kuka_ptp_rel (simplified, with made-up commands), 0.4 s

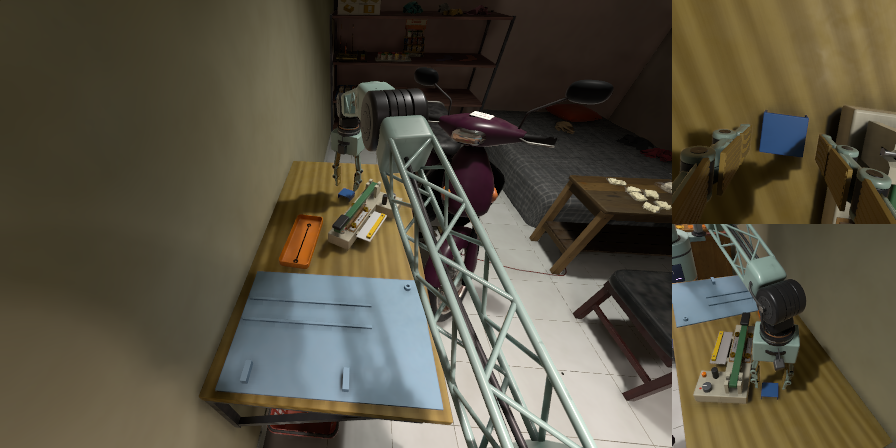R joints -14 69 41 0 70 39, 1080 254 82, 0 0 -100, -42 -91 0, 78. Torso joints 145. Camera 63 217 760, 73 6 -68, 9 -100 0

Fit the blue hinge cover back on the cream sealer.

PTP_REL {A1 -0.06, A2 1.29, A3 0.56, A4 0.00, A5 -1.85, A6 0.06}
